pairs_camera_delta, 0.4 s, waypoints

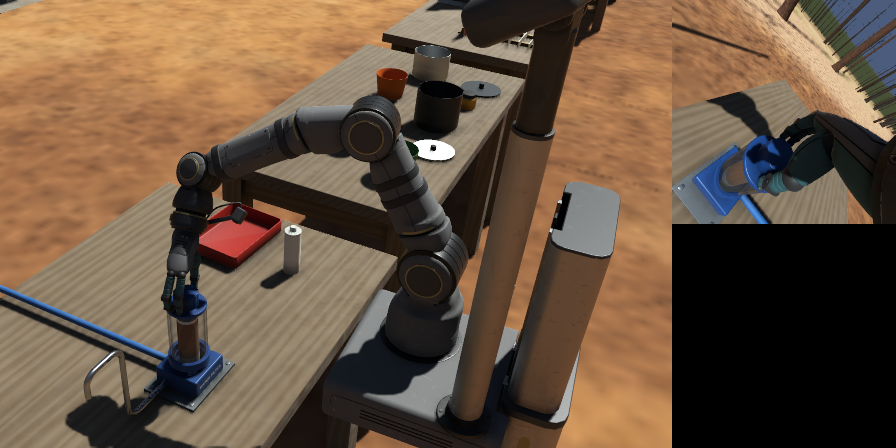R -263 125 1247, -6 84 55, -27 51 -81, 55, tips 13 6 105, 18 73 106, 3 73 106. Base. Camera 1003, 7 -84 -55

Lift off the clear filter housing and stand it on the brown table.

position x=+1 y=+0 z=+2 rotation rx=-3.6 ry=+46.0 rz=+30.1 grip=-1 thumb thumb_x=+0 thumb_y=+0 thumb_z=+0 index index_x=+0 index_y=+0 index_z=+0 middle middle_x=+0 middle_y=+0 middle_z=+0 | base forward=+0 left=+0 turn_left=+0.0
